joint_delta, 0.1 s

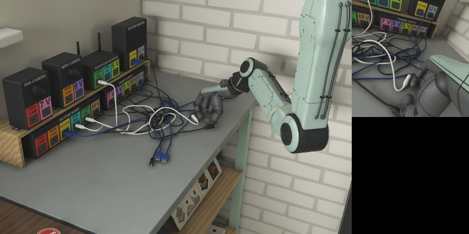R joints 50 -7 109 28 -72 -15, 444 -237 3, 16 28 -95, 87 -50 0, 9, tips 24 37 129, 24 77 130, 8 52 85, -14 48 78. Torso joints 693. Base. Camera -47 1004 707, 39 -80 -46, -90 -45 2

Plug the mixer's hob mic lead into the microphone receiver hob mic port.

R500497498503506496505t498496500i500501500m500500505r500500502 B500500500
